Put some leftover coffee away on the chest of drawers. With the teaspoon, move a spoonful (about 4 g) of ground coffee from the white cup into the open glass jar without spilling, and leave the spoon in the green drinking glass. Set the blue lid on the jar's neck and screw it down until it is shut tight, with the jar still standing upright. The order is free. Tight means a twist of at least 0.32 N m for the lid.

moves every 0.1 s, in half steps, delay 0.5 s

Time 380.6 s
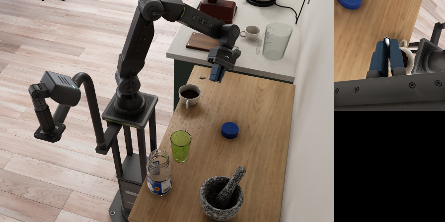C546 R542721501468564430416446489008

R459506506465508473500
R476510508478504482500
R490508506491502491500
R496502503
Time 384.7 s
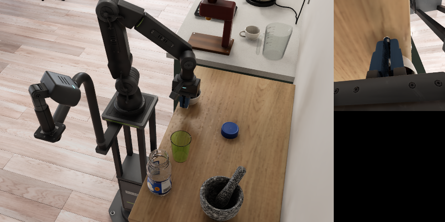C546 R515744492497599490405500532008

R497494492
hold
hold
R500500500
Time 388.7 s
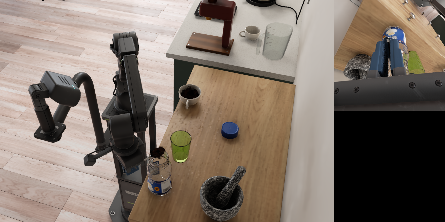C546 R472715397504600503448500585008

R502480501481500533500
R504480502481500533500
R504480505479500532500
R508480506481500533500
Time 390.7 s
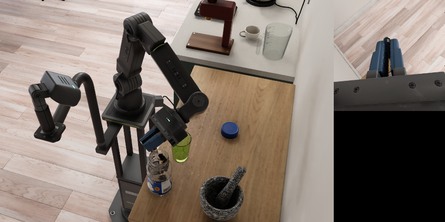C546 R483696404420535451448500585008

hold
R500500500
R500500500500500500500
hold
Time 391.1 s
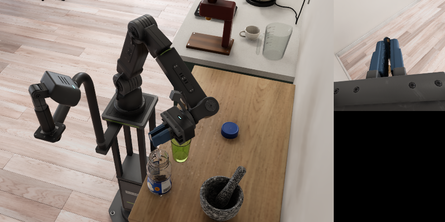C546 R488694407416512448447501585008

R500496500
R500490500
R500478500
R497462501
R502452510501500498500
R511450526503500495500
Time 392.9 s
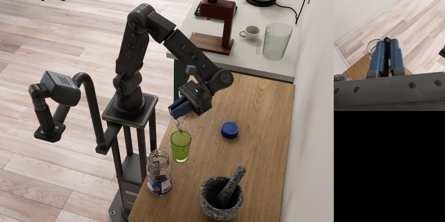C546 R502696434418524449447500585008

hold
R500508500
R502522501
R502542501
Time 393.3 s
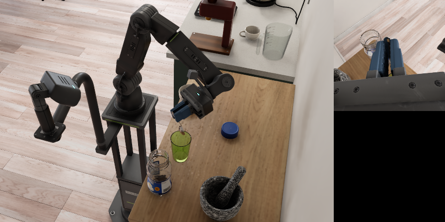C546 R503701436418525449447500585008

R502558501
R502570501501500498500
R504576502502500496500
R504574502503500495500
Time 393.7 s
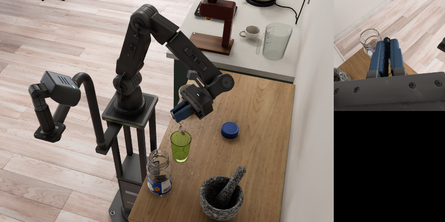C546 R503702436418526449447500585008

R502568501
R500552500504500497500
R500534500
R500518500
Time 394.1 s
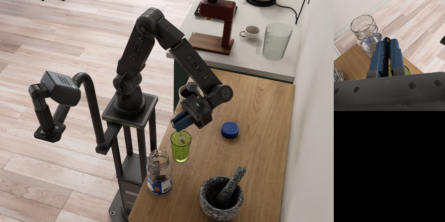C546 R504715436418527449447500585008

R500508500500500500510
R500502500500500500509
hold
hold
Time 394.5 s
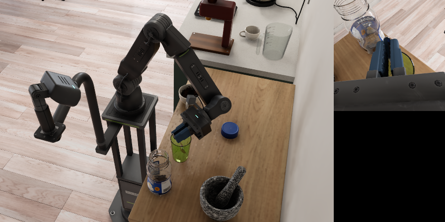C546 R504727436419529450447500585008

hold
hold
hold
hold
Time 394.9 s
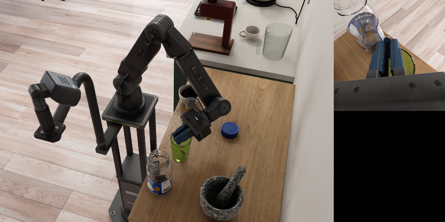C546 R504729436419529450447500585008

R502492501
R505480503500500500540
R512462506503498495540
R524452515507496486540
R554468530520490470540
R584496546529484456540
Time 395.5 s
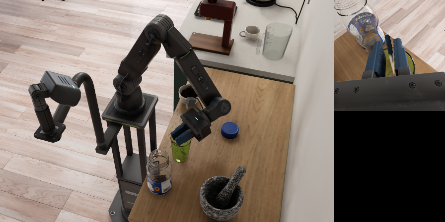C546 R504729436419529450447500585017

R598518555535482450540
R601530557539480450537
R601538557541480451500
R599544557543482452500
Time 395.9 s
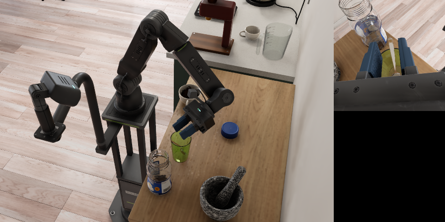C546 R508721438422537450446500584034

R597552557544482453500
R593556555546482454500
R584564552546482458500
R569568545543484464500
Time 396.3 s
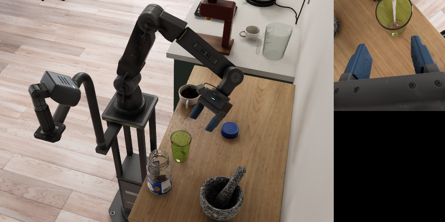C546 R529725450449573456434500575070

R546558528533488472500
R522542514521492481500
R507522504512496490500
R500508500
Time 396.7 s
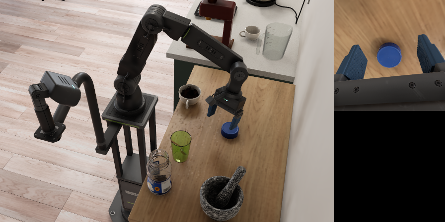C546 R549736462481596479425500566084

R498502499
hold
hold
R500512500
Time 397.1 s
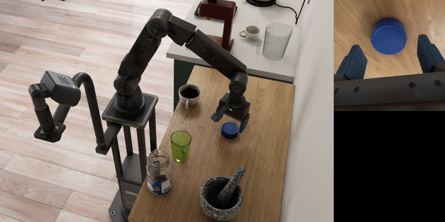C546 R557746468500600499419500559084

R500524500
R500532500
R500534500500500500460
R500530500500500500460
R500522500500500500460
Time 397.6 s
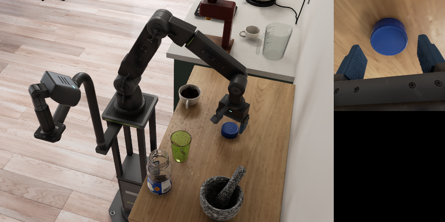C546 R557747468500600500419500559084

R500512500
hold
hold
hold
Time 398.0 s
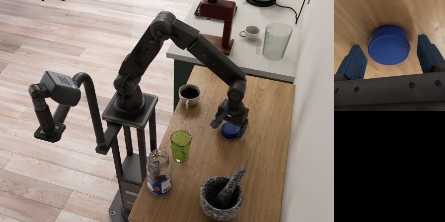C546 R557754468500600500419500559084

R500500500500500500460
R500500500500500500460
R500500500500500500460
R500500500500500500490
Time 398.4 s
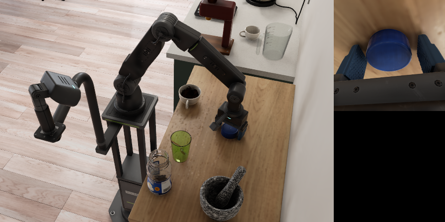C546 R557756468500600500419500559084

R500500500500500500490
R500500500500500500490
R500498500
R497484496499498502500
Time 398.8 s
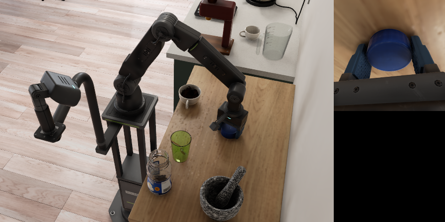C546 R557756468500600500419500559064

R491468491497494501500
R475446478496490503500
R457432465495488504500
R443426453493486505500
R434430446493484505500
R429436441493482505500
R426442437493484505500
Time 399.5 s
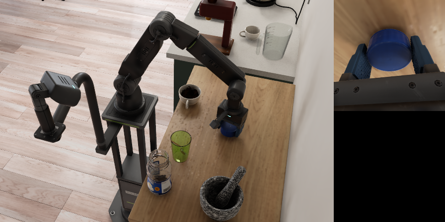C546 R556751466500600499418500557064

R426444435491484504500
R424446434492484503500
R424450434492484503500
R424454434491484504500
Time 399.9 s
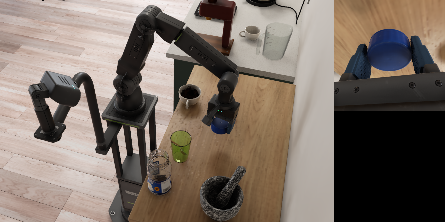C546 R543736456497600494412500547064

R422456433491484504500
R420458432492484503500
R418462431492482503500
R419466429491482504500
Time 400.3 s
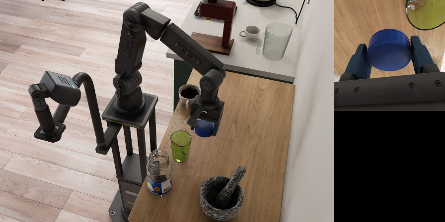C546 R527724442496599488407500536064

R421472430490484502500
R427482436492486503500
R447496455495490502500
R469510473496494500500
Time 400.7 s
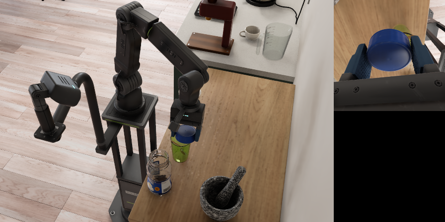C546 R511715427496598482403501525064

R487510486497496501500
hold
hold
hold
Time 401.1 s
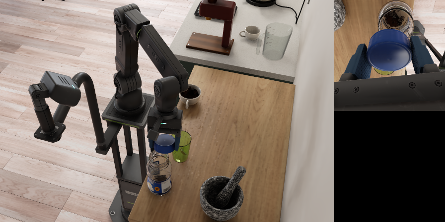C546 R495710413497597476401500514064

hold
R500510500
R499520497
R497518492
R497510489
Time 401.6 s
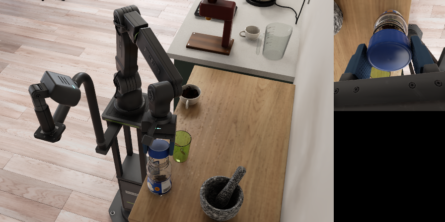C546 R492711411497597474401500511064

R500506491501500498500
R500508496504500500500
R501512498510500498500
R501514498517500498500
R500514500524500497500
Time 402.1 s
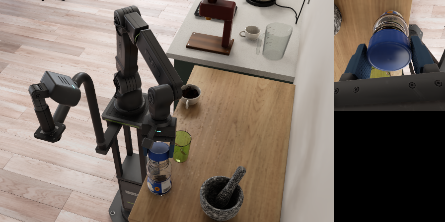C546 R492714410497597475401500511064

R501514503527500496500
R501516503524500497500
R501518503517500498500
R499516502509500500500
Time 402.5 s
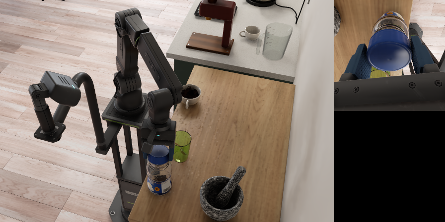C546 R492716409498598478401500511064

R500516500
hold
R499516502
hold
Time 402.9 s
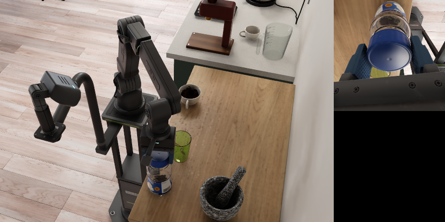C546 R492719409500600496401500511064

hold
hold
R499518502500546500500
R499518502500592500500
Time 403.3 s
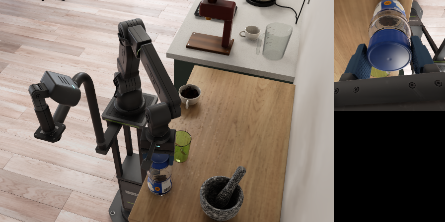C546 R492720409500600500401500511064

R499518502500614500500
R499518502500616500500
R499518502501616498500
R500518500501616498500
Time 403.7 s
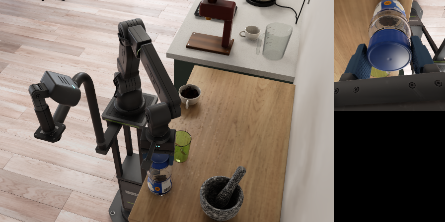C546 R492720409500600500401500511064

R500518500500616500500
R502518501500616500500
R502518501501616498500
R502518501500618500500
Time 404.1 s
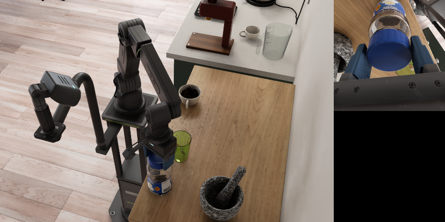C546 R492720409500600499434500575064

R500518500500618500500
R500518500500616500500
R500518500500616500500
R500518500500616500500
